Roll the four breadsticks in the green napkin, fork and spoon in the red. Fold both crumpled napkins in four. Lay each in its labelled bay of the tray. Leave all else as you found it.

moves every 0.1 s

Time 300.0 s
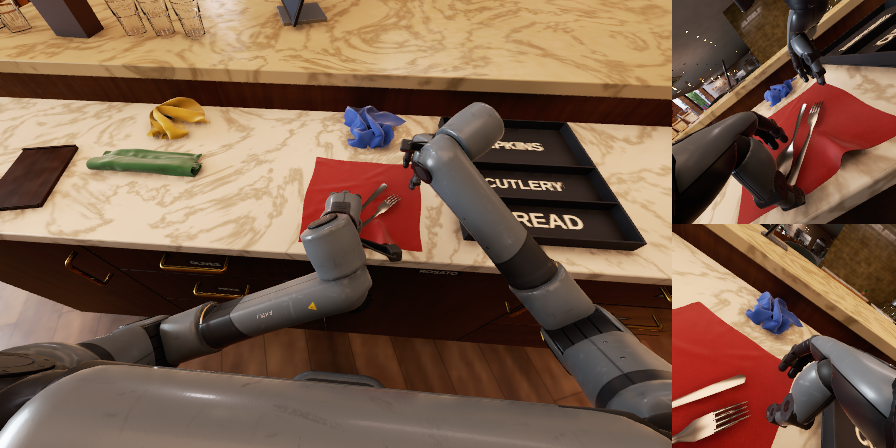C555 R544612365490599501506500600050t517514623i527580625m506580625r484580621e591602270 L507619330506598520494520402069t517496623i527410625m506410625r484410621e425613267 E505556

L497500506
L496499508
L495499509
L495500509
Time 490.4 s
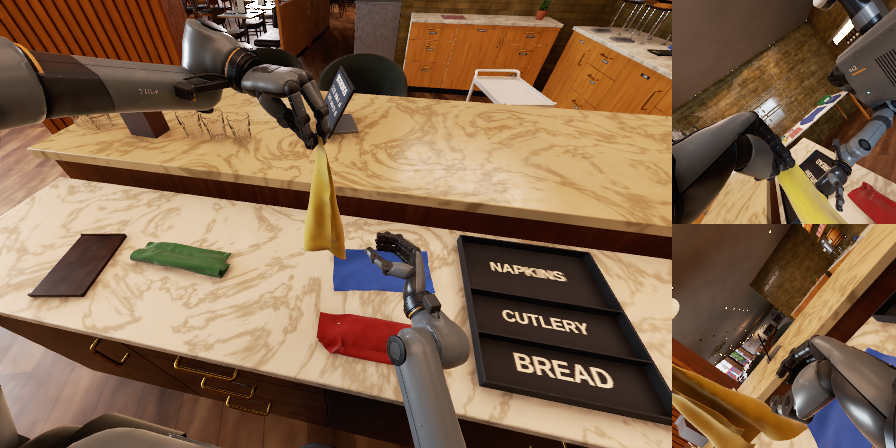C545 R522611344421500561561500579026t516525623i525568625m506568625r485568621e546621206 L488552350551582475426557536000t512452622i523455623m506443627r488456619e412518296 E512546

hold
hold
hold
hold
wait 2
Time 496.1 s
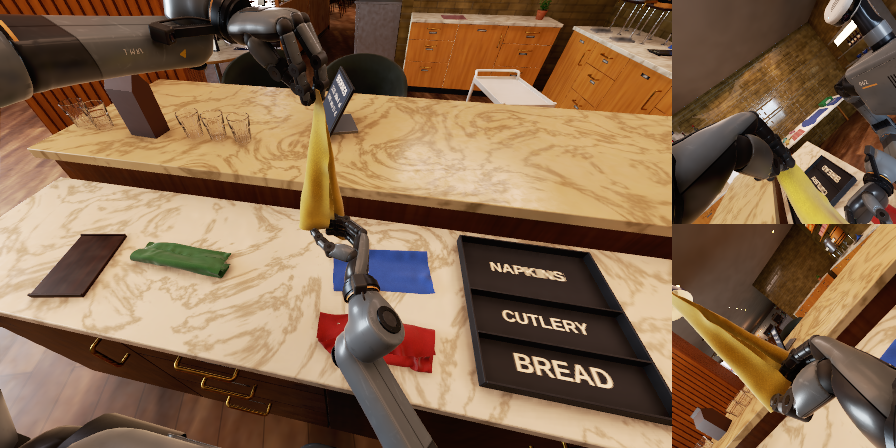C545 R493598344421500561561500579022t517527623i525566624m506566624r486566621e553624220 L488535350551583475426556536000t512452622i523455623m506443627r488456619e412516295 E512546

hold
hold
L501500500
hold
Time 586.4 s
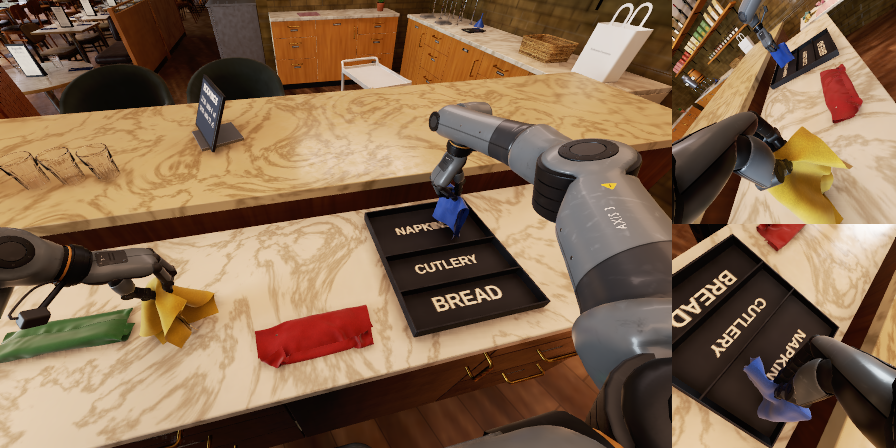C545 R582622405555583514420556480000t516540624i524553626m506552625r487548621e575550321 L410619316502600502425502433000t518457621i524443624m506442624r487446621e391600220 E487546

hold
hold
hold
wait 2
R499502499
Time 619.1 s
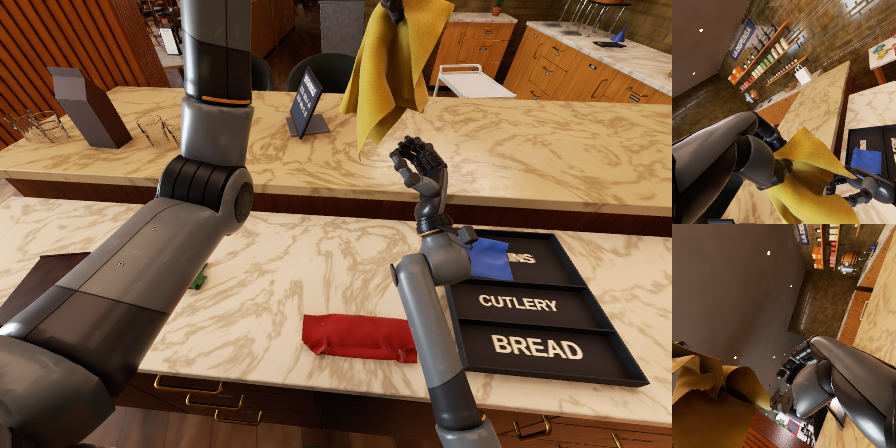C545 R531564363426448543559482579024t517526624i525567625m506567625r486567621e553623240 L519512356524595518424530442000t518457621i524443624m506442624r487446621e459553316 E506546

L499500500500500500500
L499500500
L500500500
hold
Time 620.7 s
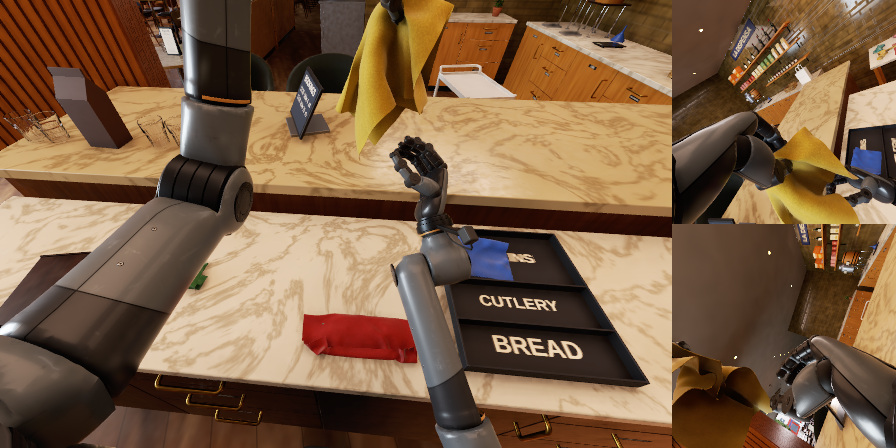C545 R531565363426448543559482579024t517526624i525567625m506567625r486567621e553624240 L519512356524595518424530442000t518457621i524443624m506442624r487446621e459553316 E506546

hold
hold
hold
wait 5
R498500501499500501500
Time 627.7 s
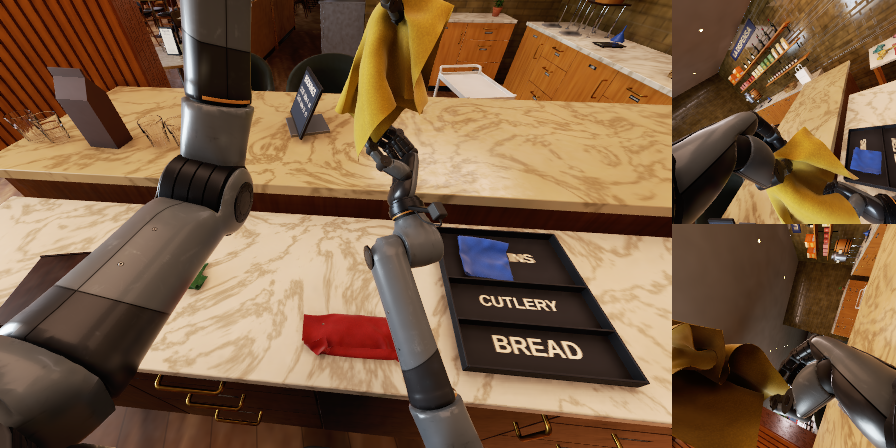C545 R517560369426448543556489582024t517526624i525567625m506567625r486567621e545622247 L519512356524595518424530442000t518457621i524443624m506442624r487446621e459553316 E506546

hold
hold
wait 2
Rt500503500i500497500m500497500r500497500
Rt500506500i499495500m500495500r501494500
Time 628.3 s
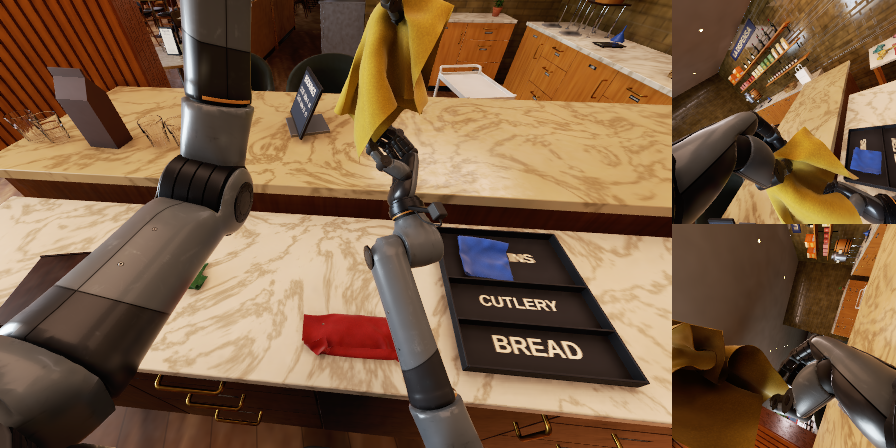C545 R517560369426448543556489582022t517528624i525566625m506565625r486566621e545622247 L519512356524595518424530442000t518457621i524443624m506442624r487446621e459553316 E506546

Ri499495500m500495500
Rt500505500i499494500m500494500r501494500
Rt500505500i499494500m500494500r501494500
Rt500504500i499494500m500494500r501494500
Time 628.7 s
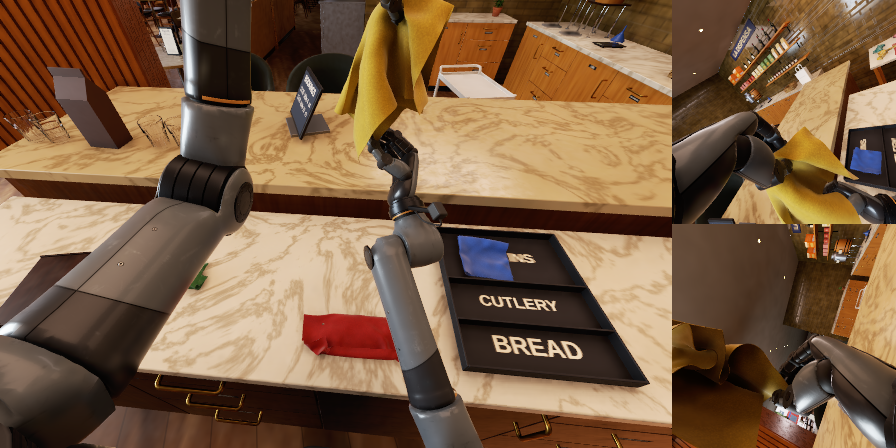C545 R517560369426448543556489582008t517534624i525558625m506558625r486558621e545622247 L519512356524595518424530442000t518457621i524443624m506442624r487446621e459553316 E506546

Rt500505500i499494500m500494500r501494500
Rt500505500i499494500m500494500r501494500
Rt500505500
Rt500505500i499493499m500494500r501494499
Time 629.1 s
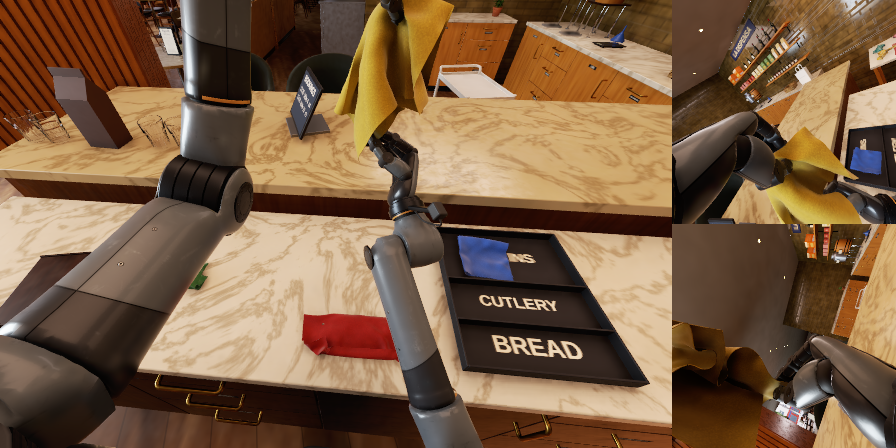C545 R517560369426448543556489582000t517538624i524554626m506552625r487552621e545622247 L519512356524595518424530442000t518457621i524443624m506442624r487446621e459553316 E506546

R500499500t500507499
Rt500507499m500495499
Rt502515495i499491497m500495497
R501499500t504527490i499485494m500492495
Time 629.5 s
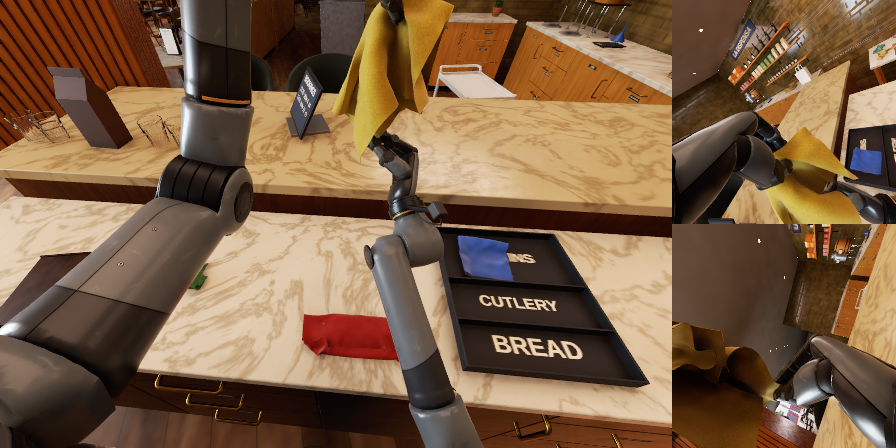C545 R518560369426448543556489582000t516537625i524551625m506550626r487548621e545621247 L519512356524595518424530442000t518457621i524443624m506442624r487446621e459553316 E506546

Rt505535484i498480491m500489494
hold
hold
hold
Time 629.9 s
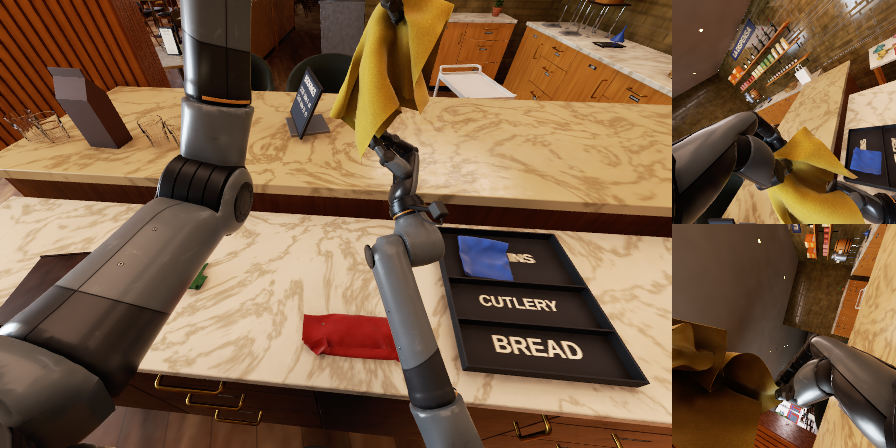C545 R518560369426448543556489582000t514540624i524549625m506549625r487548621e546621247 L519512356524595518424530442000t518457621i524443624m506442624r487446621e459553316 E506546

R500499500
hold
hold
R500500500
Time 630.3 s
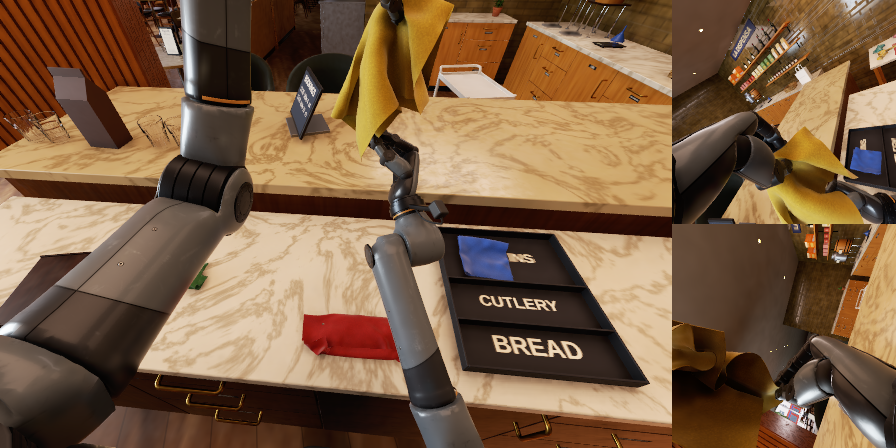C545 R518560369426448543556489582000t514540624i524549624m506549625r487548621e546621247 L519512356524595518424530442000t518457621i524443624m506442624r487446621e459553316 E506546

hold
hold
hold
hold
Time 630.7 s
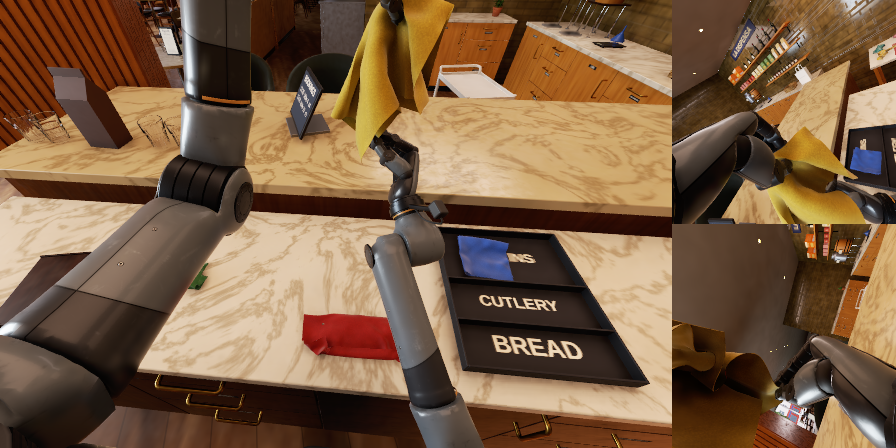C545 R518560369426448543556489582000t514540624i524549624m506549625r487548621e546621247 L519512356524595518424530442000t518457621i524443624m506442624r487446621e459553316 E506546

hold
hold
hold
hold
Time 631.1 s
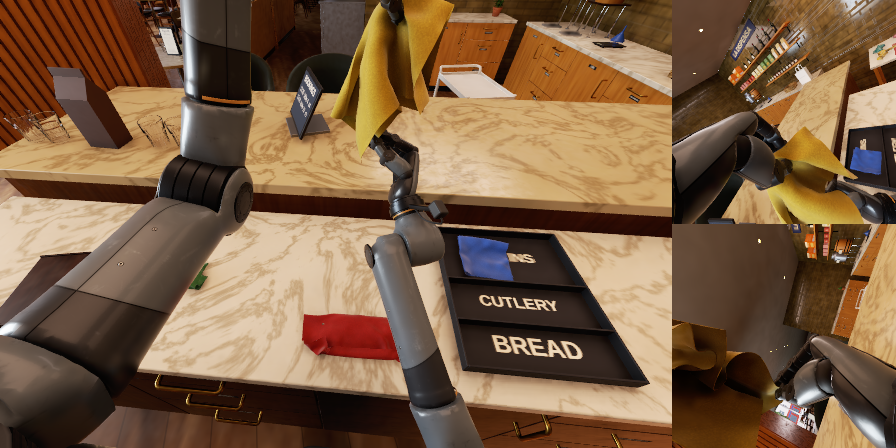C545 R518560369426448543556489582000t514540624i524549624m506549625r487548621e546621247 L519512356524595518424530442000t518457621i524443624m506442624r487446621e459553316 E506546

hold
hold
hold
hold
hold
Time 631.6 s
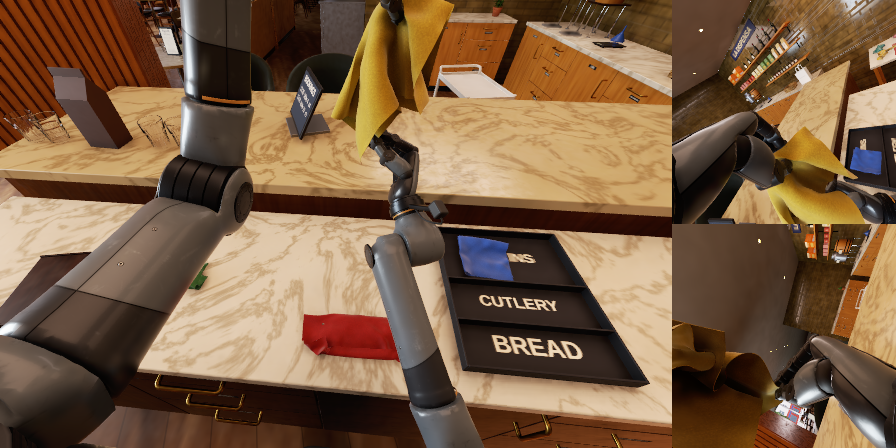C545 R518560369426447543556489582000t514540624i524549624m506549625r487548621e546621247 L519512356524595518424530442000t518457621i524443624m506442624r487446621e459553316 E506546

hold
R501500500499502498500 L498501500
R503499499499504495500 L495502500
R505499498499505493500 L491504501
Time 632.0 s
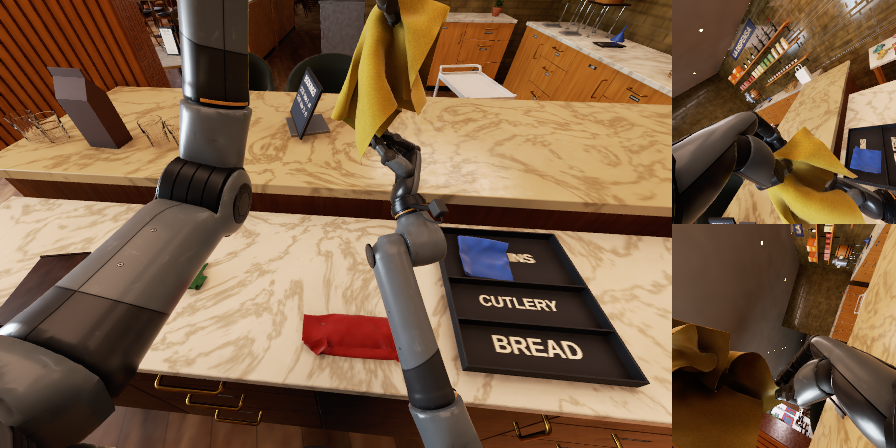C545 R519560369426451546558487580000t514540624i524549624m506549625r487548621e545621247 L518513356524595518424530442000t518457621i524443624m506442624r487446621e458554316 E506546

R506499497498506490500 L489505501e490505501
R506498497498508488500 L487507501e487507501
R506497497499508488500 L487508501e487507501
R506498497499508488500 L487508501e491508500
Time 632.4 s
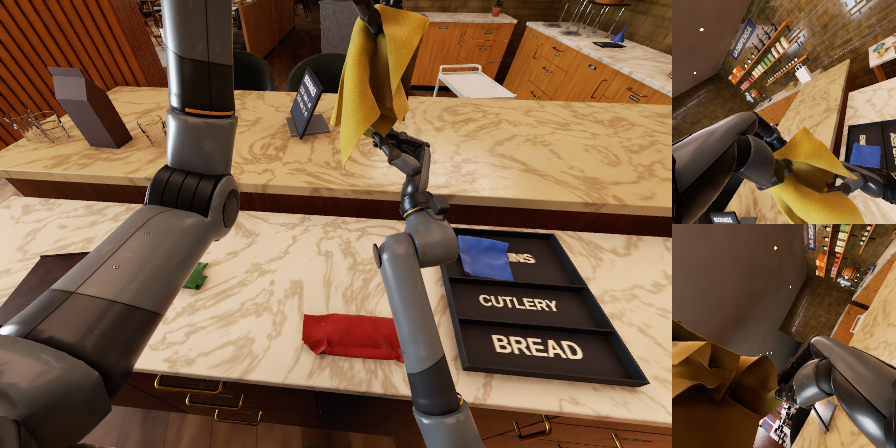C545 R521559368424465555564478574000t514540624i524549624m506549625r487548621e546622245 L513516357524595518424530442000t518457621i524443624m506442624r487446621e454556316 E506546

R506498498498507487500e511501499 L487507502
R507498497498507487500e517501501 L488508502
R507498497499507488500e519502501 L489509502
R506498498499506488500e520501502 L489509501
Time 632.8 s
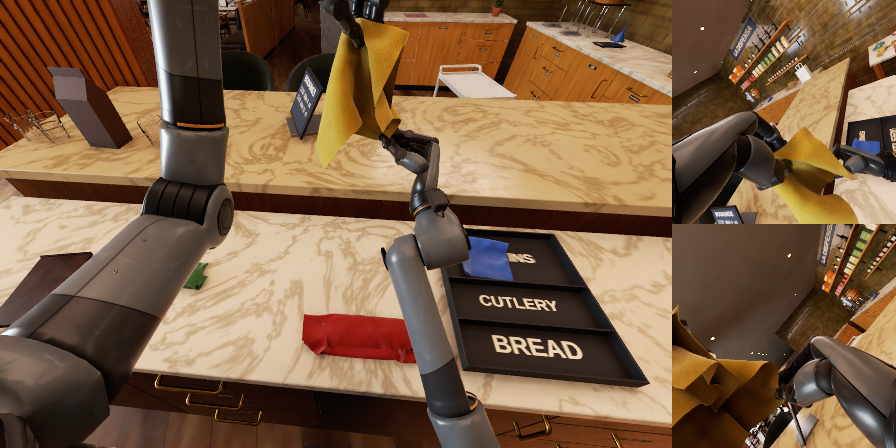C545 R524559368426481564566468567000t514540624i524549624m506549625r487548621e551623245 L507520358524595518424530442000t518457621i524443624m506442624r487446621e450561316 E506546

R505498498498505488500e522500503 L489509501
R504498497498504487500e525499504 L490509501
R504498497498503487500 L491509501
R505498498498503487500 L492509501
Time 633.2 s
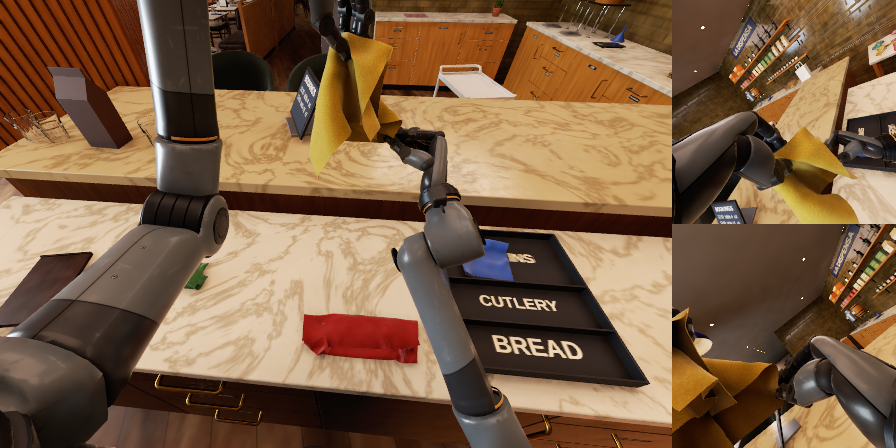C545 R526559367427497569563457565000t514541624i524549624m506549625r487548621e562622247 L503524358524595518424530442000t518457621i524443624m506442624r487446621e448565315 E506546

R505498498498503487500 L493510502
R505497498497502487500 L494510502
R504498498497501487500 L494510501
R503498498497500488500 L495510501
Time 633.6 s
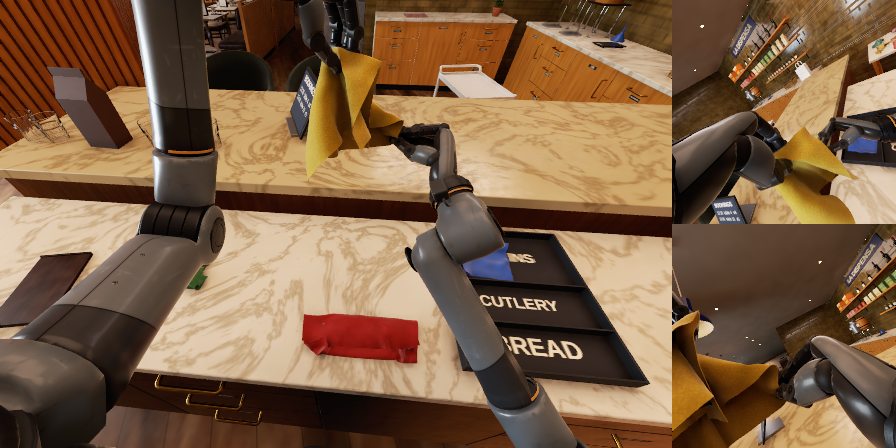C545 R528559366431514571555448565000t514541624i524549624m506550625r487548621e576619250 L500528359524595518424530442000t518457621i524443624m506442624r487446621e446569314 E506546

R503498498497500488500 L495510501
R504497498497500487500 L496510501
R504498498497499486500 L496511501
R503498498498499487500 L496511501
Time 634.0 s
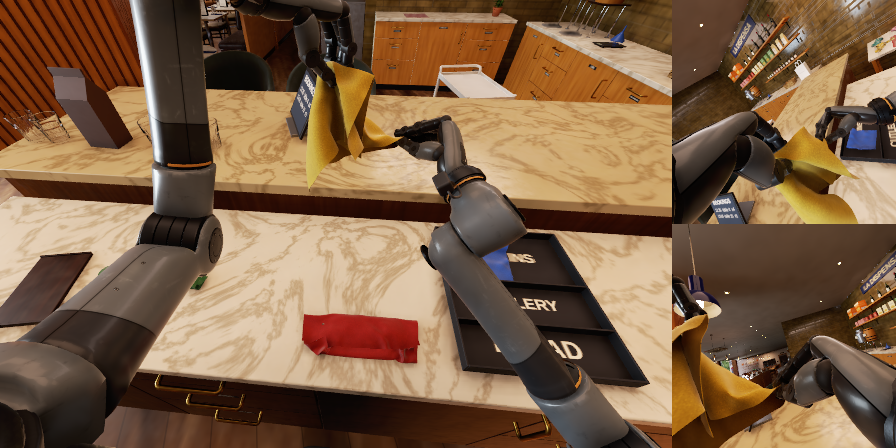C545 R530558366434528570546441567000t514541624i524548624m506550625r487548621e591611254 L499532359524595518424530442000t518457621i524443624m506442624r487446621e444573312 E506546

R503497498498499487500 L496511502
R503498498498499486500 L495512502
R503497498498499486500 L495512501
R503497498498498487500 L496512501
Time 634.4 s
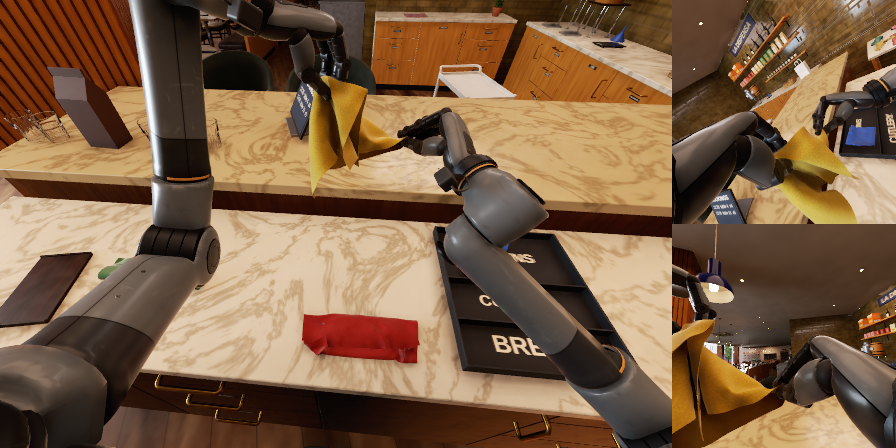C545 R531557365441544568531435569000t514541624i524548624m506550625r487548621e602602257 L497538360524595518424530442000t518457621i524443624m506442624r487446621e442577311 E506546

R502497498498498487500 L497512502
R502497498499498486500 L497513502
R503498499498497486500 L497513501
R502497499498497487500 L497513501e500510495
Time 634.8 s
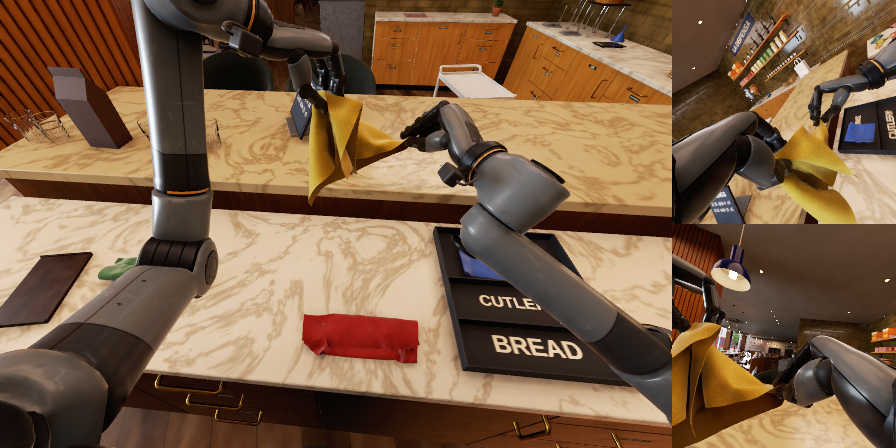C545 R533557364448556564515432571000t514541624i524548624m506550625r487548621e611591260 L495543361524595518424530442000t518457621i524443624m506442624r487446621e441582308 E506546

R501496498498497487500 L497513502e501510495
R501497498498496486500 L497513502
R502497498498496486500 L497513502
R502497498498496486500 L498514502
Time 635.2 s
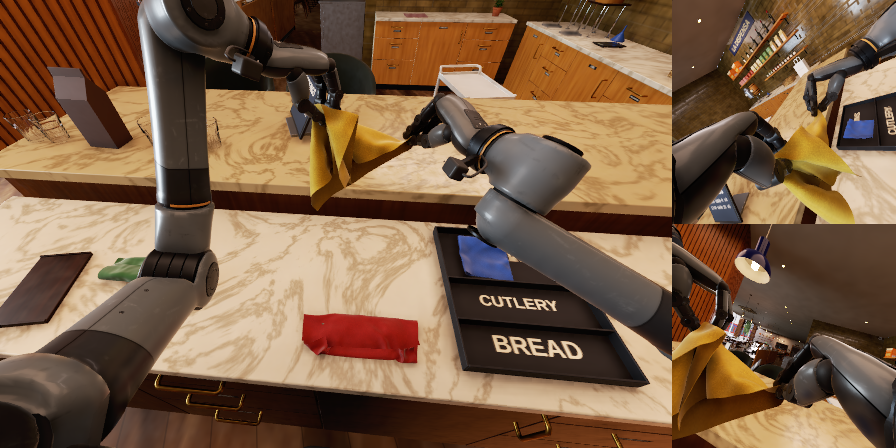C545 R534556363458568561497432573000t514541624i524548624m506550625r487548621e618577262 L494549362524595518424530442000t518457621i524443624m506442624r487446621e440586306 E506546

R501497498498495486500e512465501 L498514501
R501496499498495486500 L499514501
R501497499497495486500 L499514502
R501497498497495486500 L499514502r500501500
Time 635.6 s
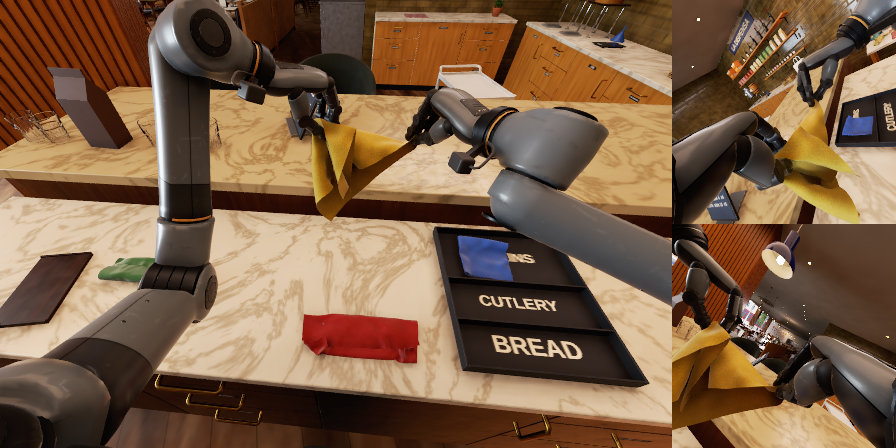C545 R534555363469577556478437575000t514541624i524548624m506550625r487548621e622563263 L494556363524595518424530442000t518457621i524443624m506442624r487446621e439590303 E506546

R501497499497495488500 L499513502
R500497499498496491500 L500510501
R500498499498497493500 L500507500
hold
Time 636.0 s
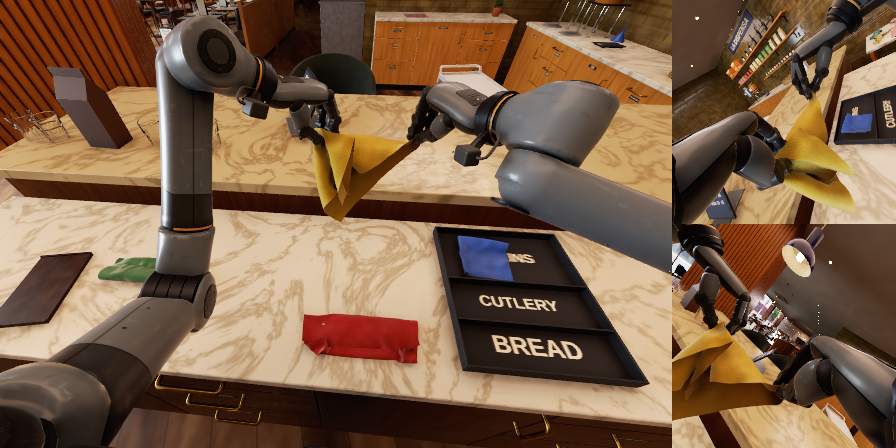C545 R535554362476582552466443575000t514541624i524548624m506550625r487548621e622555264 L494560363524595518424530442000t518457621i524443624m506442624r487446621e439593301 E506546

hold
hold
hold
hold
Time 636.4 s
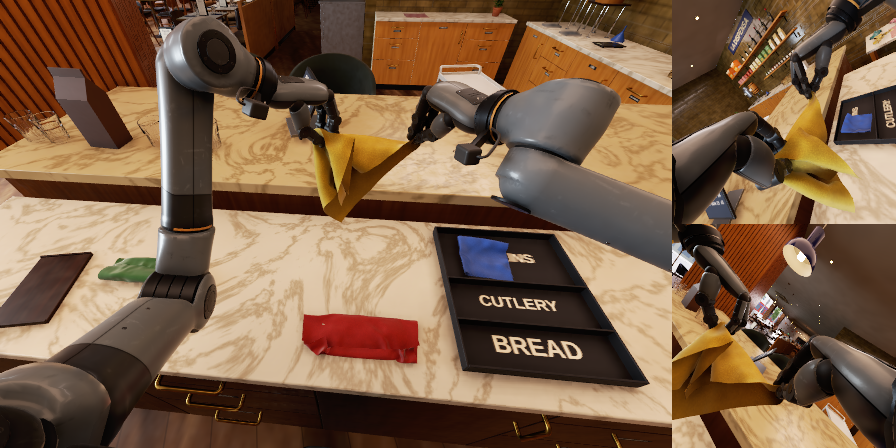C545 R535554362476582552466443575000t514541624i524548624m506550625r487548621e622554264 L494560363524595518424530442000t518457621i524443624m506442624r487446621e439593301 E506546

hold
L500501500t503482492
Lt501491496i499507497m500502499r500496500
L501502500t500508501i501494500m500492500r499489500
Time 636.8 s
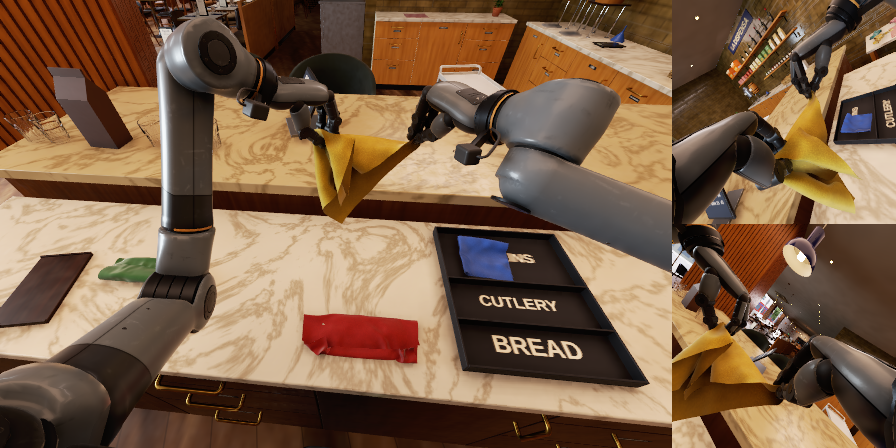C545 R535554362476582552466443575000t514541624i524548624m506550625r487548621e622555264 L494560363524595518424530442000t518457621i524443624m506441624r487444621e439594301 E506546

L501503500t499521503i501486501m500487501r499486500
L501503499t499523503i501484501m500486501r499489499
L502503499i501489501m500492501r499490500
L502503500t500506500i500496500
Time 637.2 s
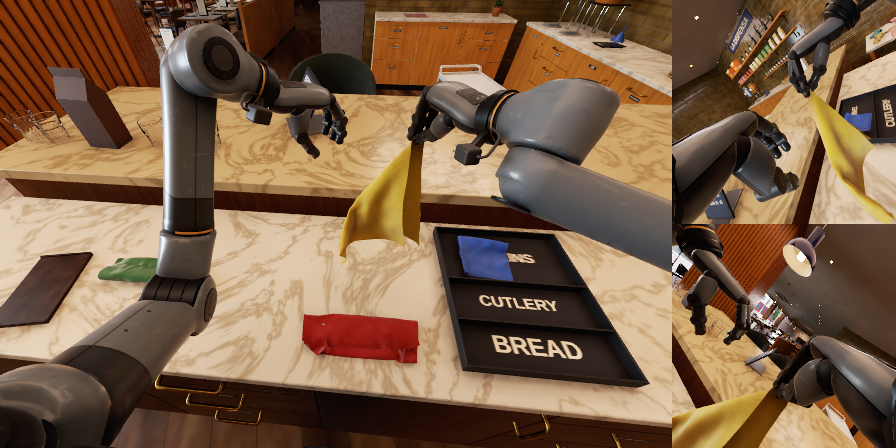C545 R535554362476582552466443575000t514541624i524548624m506550625r487548621e622555264 L494561363524595518424530442035t517479623i526427625m506428625r485429621e439595300 E506546

L502503500t500501500
L502504500r500499500
L502504499
L501503499
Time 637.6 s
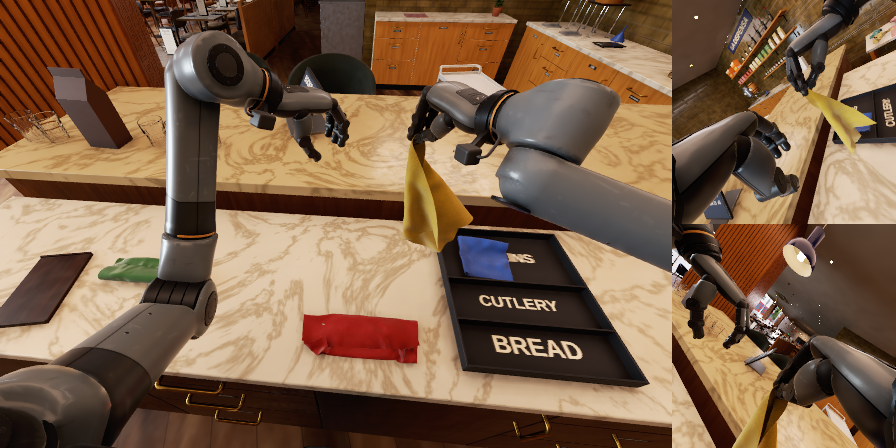C545 R535554362476582552466443575000t514541624i524548624m506550625r487548621e622555264 L495563363524595518424530442035t517479623i526427625m506428625r485427621e439596299 E506546

L501503500
L502503500
L502503499
L501503499
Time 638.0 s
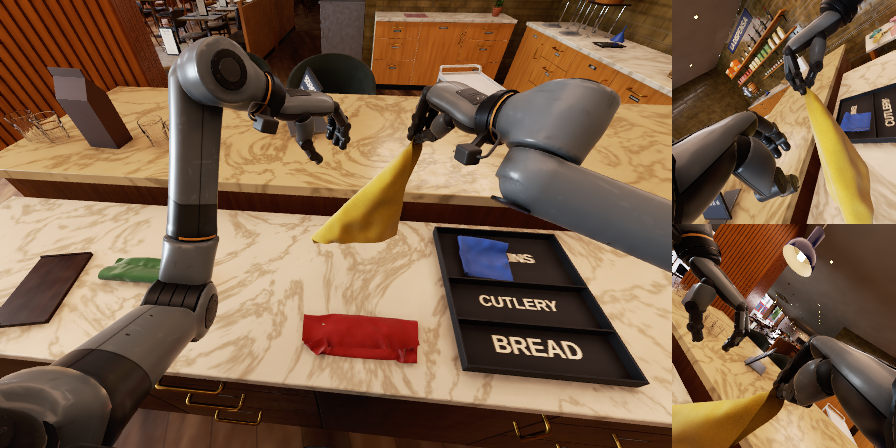C545 R535554362476582552466443575000t514541624i524548624m506550625r487548621e622554264 L496564363524595518424530442035t517479623i526427625m506428625r485427621e439596299 E506546

hold
hold
hold
hold
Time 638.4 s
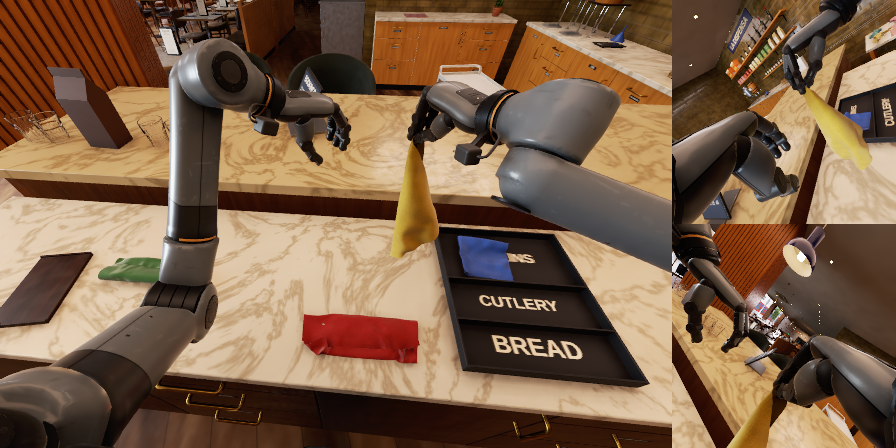C545 R535554362476582552466443575000t514541624i524548624m506550625r487548621e622554264 L496565363524595518424530442035t517479623i526427625m506428625r485427621e439597298 E506546

hold
hold
L500500500
L498501499t500496500i500504500m500505500r500505500
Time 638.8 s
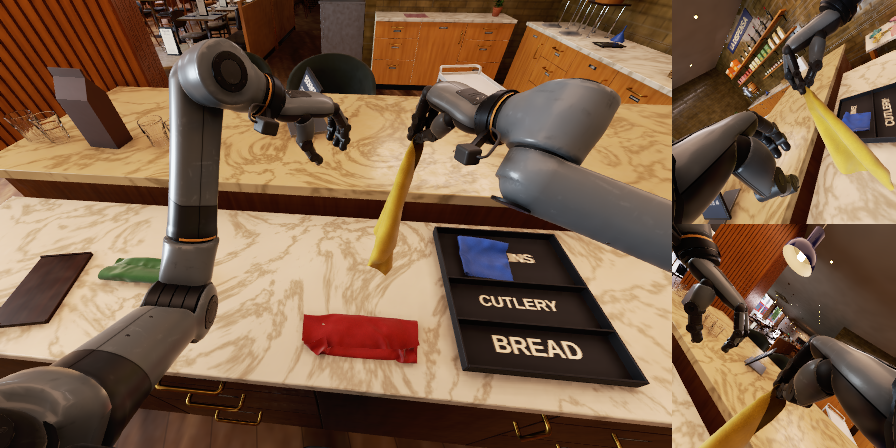C545 R535554362476582552466443575000t514541624i524548624m506550625r487548621e622554264 L496565363524595518424530442035t517479623i526427625m506428625r485427621e439597298 E506546

L492504496501498500500t500495500i500505500
L484508491502496499500r500505500
L476512486502495498500t500496499e490520480
L475517484502494497500t500501500r500501500e491524474
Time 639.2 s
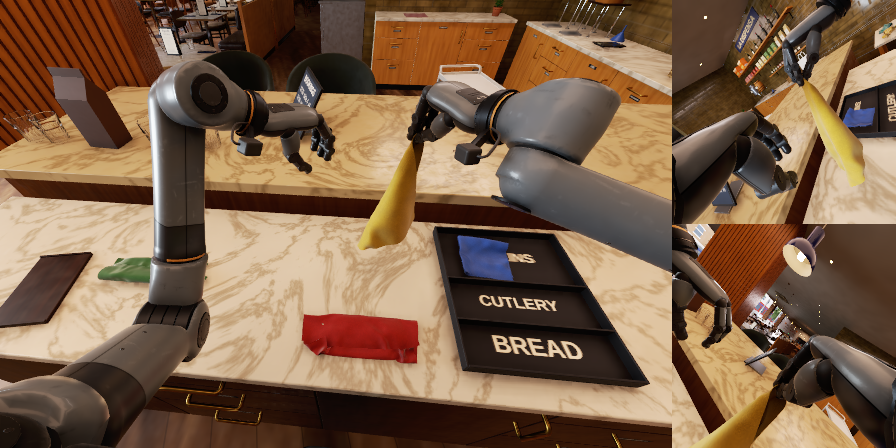C545 R535554362476582551466443575000t514541624i524548624m506550625r487548621e622554264 L488569359525594522429533438024t517473623i525432625m506433625r486433621e436602293 E506546

L484523483501493497500t500498500i500502500m500502500e493525469
L492527484500493496500t501492499i500505499m500503499e497525465
L498530484499493495500t500500501i500501500m500500499
L499533485499493494500m500499500e497524457
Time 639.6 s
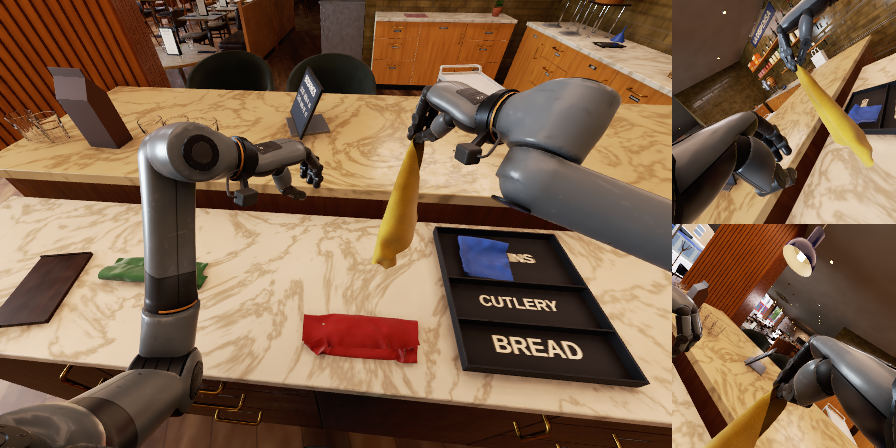C545 R535554362476582552466443575000t514541624i524548624m506550625r487548621e622554264 L485581352529592525438538431020t517471623i525435624m506434624r486433621e435613278 E506546

L500536486499494493500t500504501e489520454
L501539486499494492500e491517450
L503542487499494492500e489513448
L506544488499495491500e493510448
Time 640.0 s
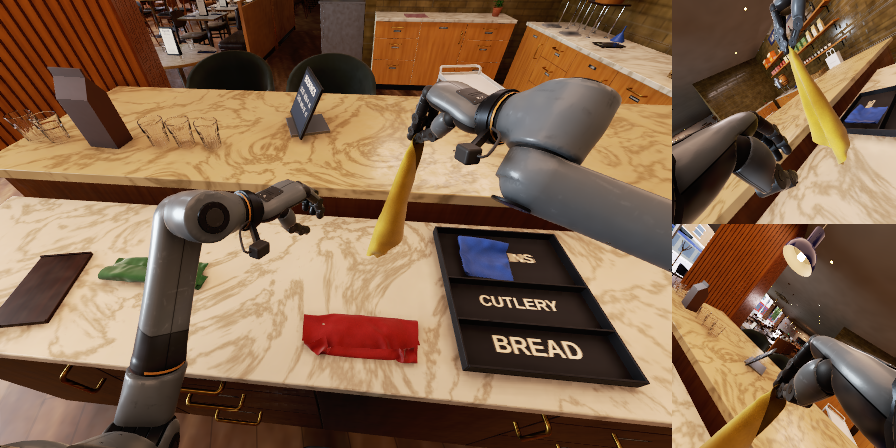C545 R535554362476582552466443575000t514541624i524548624m506550625r487548621e622554264 L487598346537589527450544426023t517473624i525434624m506433625r486433621e431621256 E506546

L508544490498496490500e497507452
L508541493498496491500e497503460
L507532495499497493500e495500472
L505522497499498495500e498500483
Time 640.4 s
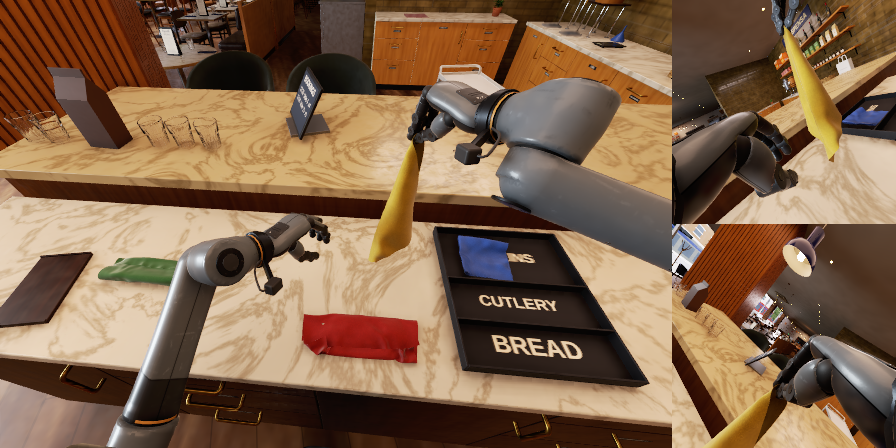C545 R535554362476582552466443575000t514541624i524548624m506550625r487548621e622554264 L490612344546585528459548422023t517473624i525434624m506433625r486433621e429622239 E506546

L502510499
hold
hold
hold
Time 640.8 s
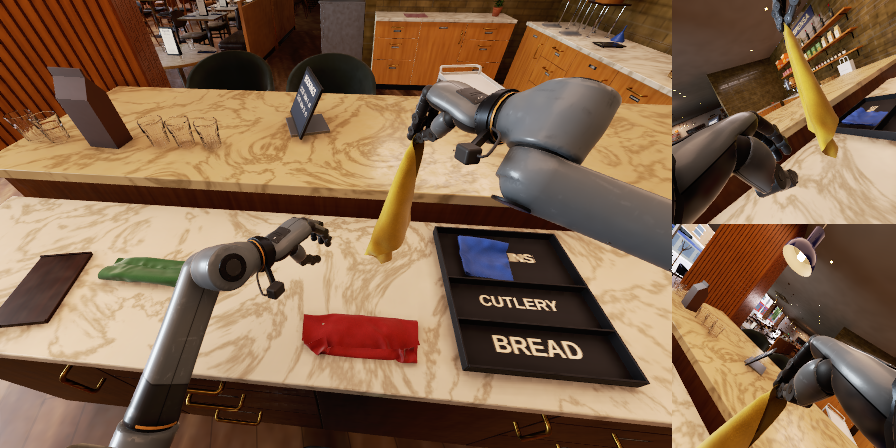C545 R535554362476582552466443575000t514541624i524548624m506550625r487548621e622554264 L490615343547584528460548422023t517473624i525434624m506433625r486433621e429622237 E506546

hold
hold
L500499500
hold
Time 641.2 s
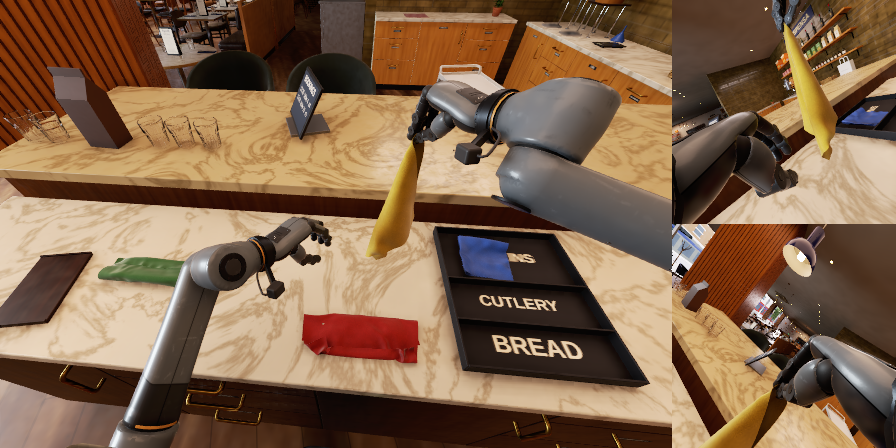C545 R535554362476582552466443575000t514541624i524548624m506550625r487548621e622554264 L491614343547584528460548422023t517473624i525434624m506433625r486433621e429622237 E506546

hold
hold
hold
hold
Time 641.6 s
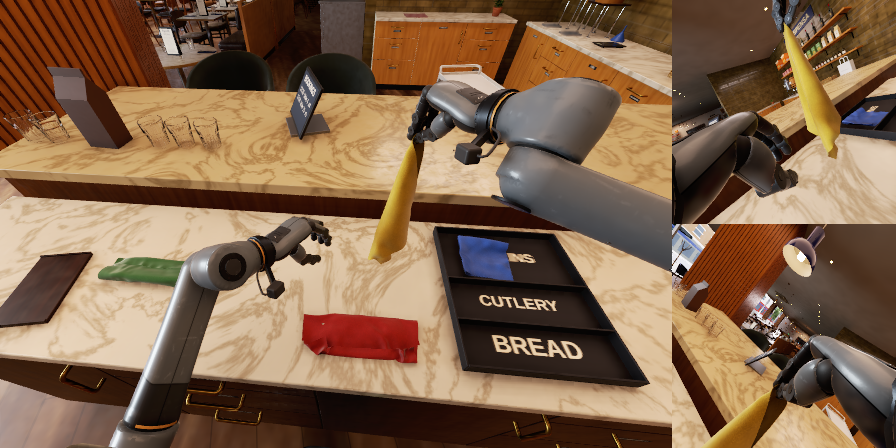C545 R535554362476582552466443575000t514541624i524548624m506550625r487548621e622554264 L491614343547584528460548422023t517473624i525434624m506433625r486433621e429622237 E506546

hold
hold
hold
hold
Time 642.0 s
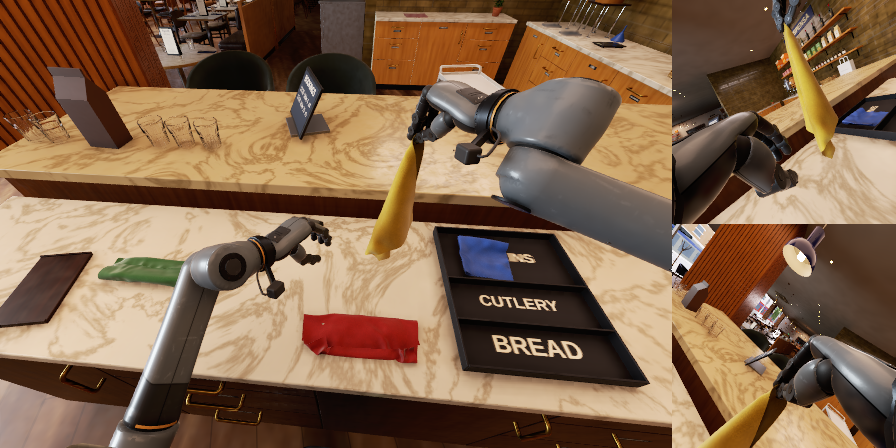C545 R535554362476582552466443575000t514541624i524548624m506550625r487548621e622554264 L491614343547584528460548422023t517473624i525434624m506433625r486433621e429622237 E506546

hold
hold
hold
hold
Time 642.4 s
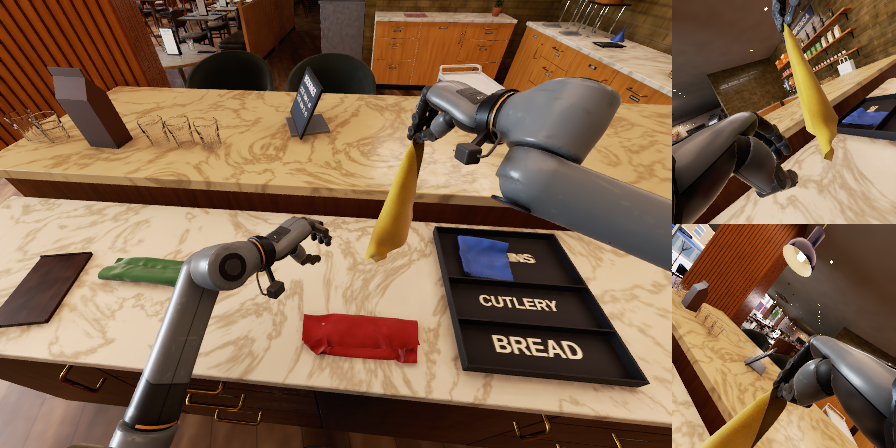C545 R535554362476582552466443575000t514541624i524548624m506550625r487548621e622554264 L491614343547584528460548422023t517473624i525434624m506433625r486433621e429622237 E506546

hold
hold
hold
hold
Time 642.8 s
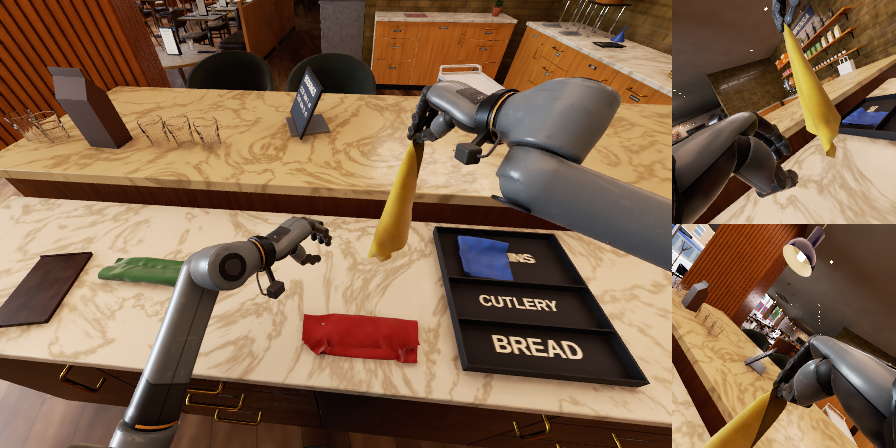C545 R535554362476582552466443575000t514541624i524548624m506550625r487548621e622554264 L491614343547584528460548422023t517473624i525434624m506433625r486433621e429622237 E506546

hold
hold
hold
hold
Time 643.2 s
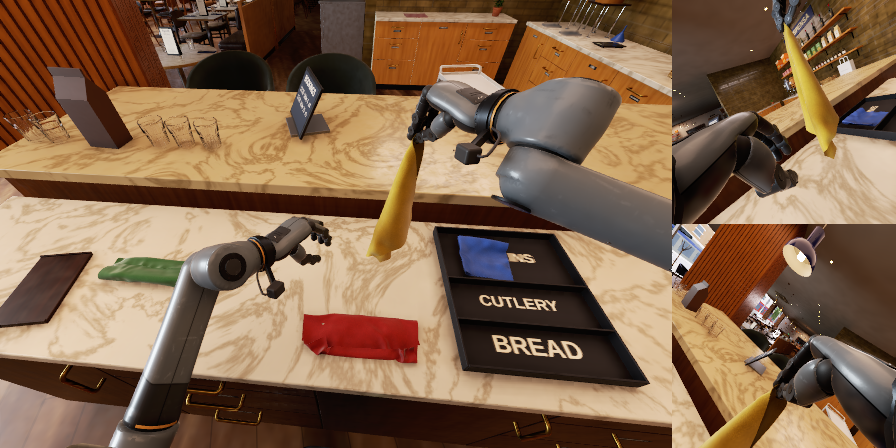C545 R535554362476582552466443575000t514541624i524548624m506550625r487548621e622554264 L491614343547584528460548422023t517473624i525434624m506433625r486433621e429622237 E506546

hold
hold
hold
hold
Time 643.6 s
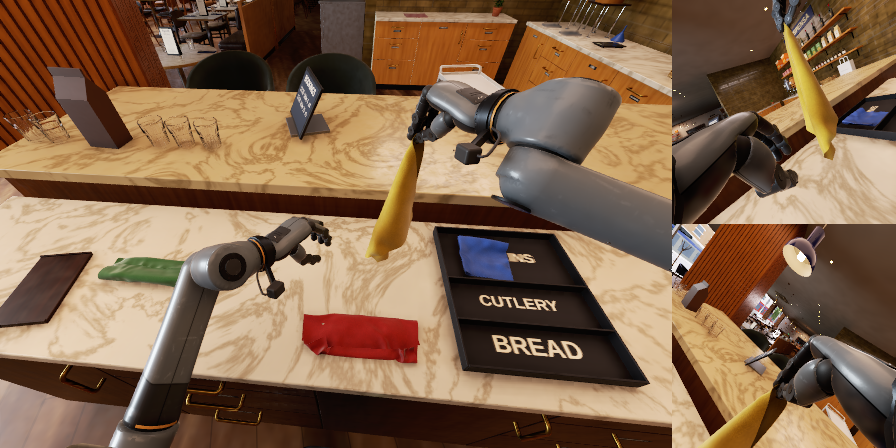C545 R535554362476582552466443575000t514541624i524548624m506550625r487548621e622554264 L491614343547584528460548422023t517473624i525434624m506433625r486433621e429622237 E506546

hold
hold
hold
hold
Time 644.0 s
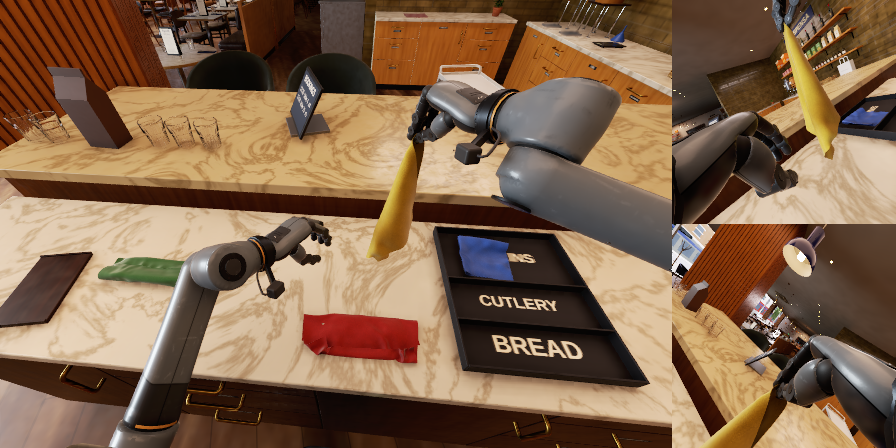C545 R535554362476582552466443575000t514541624i524548624m506550625r487548621e622554264 L491614343547584528460548422023t517473624i525434624m506433625r486433621e429622237 E506546

hold
hold
hold
Re501489499
Re503479495
